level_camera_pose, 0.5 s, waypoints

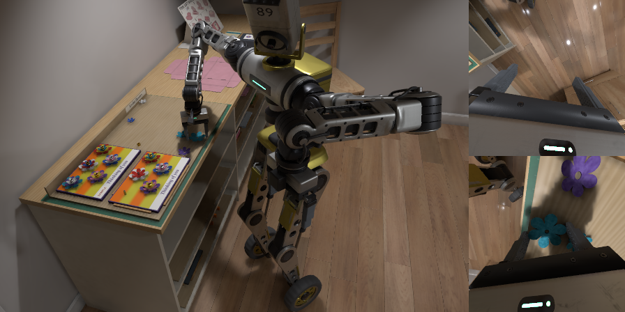R -204 913 1268, 0 100 0, -98 0 -20, 73. L 95 600 554, 0 100 0, 52 0 -86, 110. Base. Camera 949, -3 63 77, 100 4 0
R449728567500600500402500480073 L524650389500600500552500414110 B500500500

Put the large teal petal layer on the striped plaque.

R438719554500600500402500480073
